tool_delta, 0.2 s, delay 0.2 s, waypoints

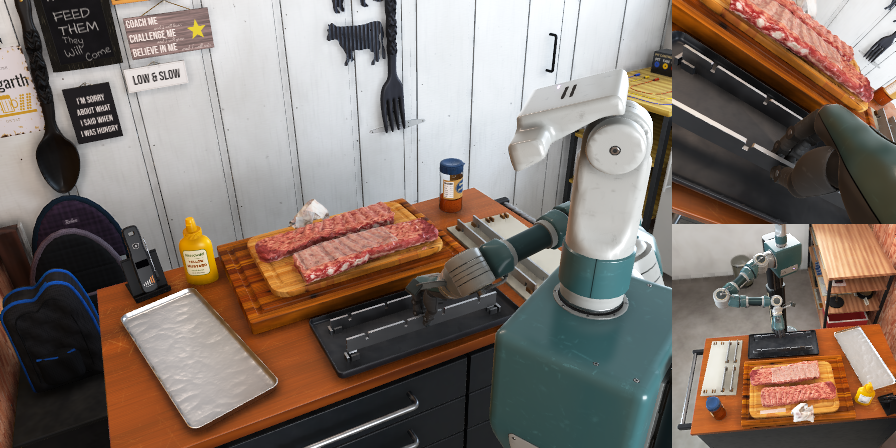R 130 778 972, -10 99 6, -33 -9 94, 0, tips 14 39 125, 25 53 126, 5 54 126, -10 43 56, -22 42 51. Base. Camera 826, -4 48 88, 100 8 0

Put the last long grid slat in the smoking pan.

R499499511500500500501t502519493i497491496m500490495r500500500l501500501 B500500500
